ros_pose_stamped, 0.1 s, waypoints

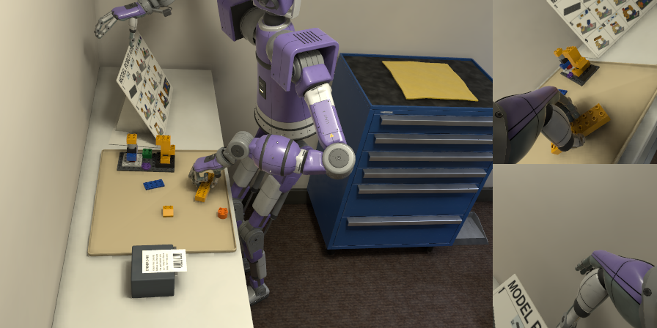R 475 -274 1206, 39 0 -92, 92 0 39, 96, tips 15 -12 123, 21 106 124, 4 106 125, -13 107 122. L 331 186 893, 0 0 -100, -76 65 0, 27, tips 15 -25 124, 24 -67 125, 7 -67 125, -10 -41 58. Base. Camera 905 1318 1990, -42 -66 -62, -88 46 11
right_pose: {position: {x: 0.4754, y: -0.2744, z: 1.2063}, orientation: {x: 0.693, y: 0.692, z: 0.144, w: 0.140}}
right_gripper: {position: 0.0960}
right_thumb: {thumb_x: 0.0149, thumb_y: -0.0121, thumb_z: 0.1231}
right_index: {index_x: 0.0211, index_y: 0.1057, index_z: 0.1242}
right_middle: {middle_x: 0.0039, middle_y: 0.1063, middle_z: 0.1253}
right_ring: {ring_x: -0.0126, ring_y: 0.1067, ring_z: 0.1216}
left_pose: {position: {x: 0.3314, y: 0.1856, z: 0.8927}, orientation: {x: -0.419, y: 0.908, z: 0.001, w: 0.002}}
left_gripper: {position: 0.0268}
left_thumb: {thumb_x: 0.0153, thumb_y: -0.0252, thumb_z: 0.1241}
left_index: {index_x: 0.0237, index_y: -0.0669, index_z: 0.1252}
left_middle: {middle_x: 0.0065, middle_y: -0.0670, middle_z: 0.1252}
left_ring: {ring_x: -0.0102, ring_y: -0.0414, ring_z: 0.0584}
base: {forward: 0.0000, left: 0.0000, turn_left: 0.000}

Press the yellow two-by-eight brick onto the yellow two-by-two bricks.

right_pose: {position: {x: 0.4754, y: -0.2747, z: 1.2065}, orientation: {x: 0.693, y: 0.694, z: 0.137, w: 0.138}}
right_thumb: {thumb_x: 0.0149, thumb_y: -0.0120, thumb_z: 0.1231}
left_pose: {position: {x: 0.3362, y: 0.1789, z: 0.9046}, orientation: {x: -0.425, y: 0.905, z: 0.001, w: 0.002}}
left_gripper: {position: 0.0121}
left_thumb: {thumb_x: 0.0163, thumb_y: -0.0396, thumb_z: 0.1204}
left_index: {index_x: 0.0227, index_y: -0.0591, index_z: 0.1233}
left_middle: {middle_x: 0.0056, middle_y: -0.0609, middle_z: 0.1228}
left_ring: {ring_x: -0.0102, ring_y: -0.0418, ring_z: 0.0575}
base: {forward: -0.0001, left: 0.0002, turn_left: 0.000}
